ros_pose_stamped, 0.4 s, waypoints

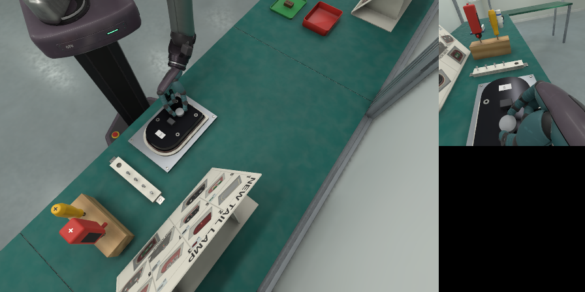R 337 168 70, 70 0 -72, 0 -100 -1, 15, tips 15 25 124, 15 65 126, 7 44 67, -10 42 60, -22 40 54. Base. Camera 773 98 753, -34 18 -92, 47 88 0
pose: {position: {x: 0.3367, y: 0.1679, z: 0.0701}, orientation: {x: -0.927, y: 0.000, z: -0.375, w: 0.003}}
gripper: {position: 0.0148}
thumb: {thumb_x: 0.0151, thumb_y: 0.0246, thumb_z: 0.1244}
index: {index_x: 0.0154, index_y: 0.0648, index_z: 0.1257}
middle: {middle_x: 0.0065, middle_y: 0.0440, middle_z: 0.0673}
ring: {ring_x: -0.0102, ring_y: 0.0418, ring_z: 0.0597}
little: {little_x: -0.0217, little_y: 0.0403, little_z: 0.0543}
base: {forward: 0.0000, left: 0.0000, turn_left: 0.000}

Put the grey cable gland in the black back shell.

pose: {position: {x: 0.3369, y: 0.1675, z: 0.0670}, orientation: {x: -0.927, y: 0.000, z: -0.375, w: 0.003}}
gripper: {position: 0.0000}
thumb: {thumb_x: 0.0157, thumb_y: 0.0297, thumb_z: 0.1234}
index: {index_x: 0.0160, index_y: 0.0595, index_z: 0.1244}
middle: {middle_x: 0.0065, middle_y: 0.0441, middle_z: 0.0675}
ring: {ring_x: -0.0104, ring_y: 0.0414, ring_z: 0.0588}
little: {little_x: -0.0213, little_y: 0.0403, little_z: 0.0544}
base: {forward: -0.0002, left: -0.0001, turn_left: 0.000}
